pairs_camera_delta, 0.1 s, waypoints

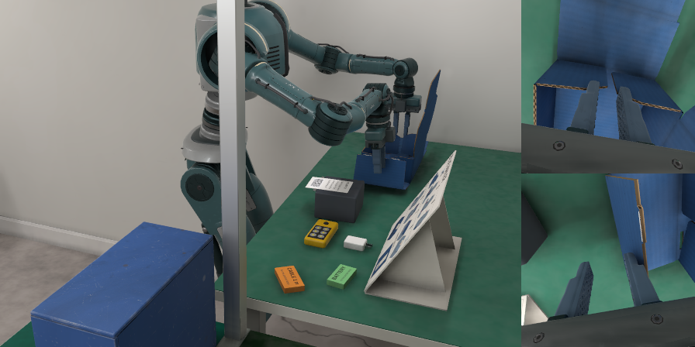R 336 -20 1767, 11 93 34, 40 -35 85, 36. L 462 -141 2061, 1 92 38, 92 13 -36, 21. Base. Camera 753, 0 -92 -39

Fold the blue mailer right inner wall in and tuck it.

R: position x=+0 y=-16 z=+7 rotation rx=+0.9 ry=-0.8 rz=+1.4 grip=+31 | L: position x=-2 y=+9 z=+5 rotation rx=+0.6 ry=-0.2 rz=+1.1 grip=+1 | base forward=+0 left=+0 turn_left=+0.0
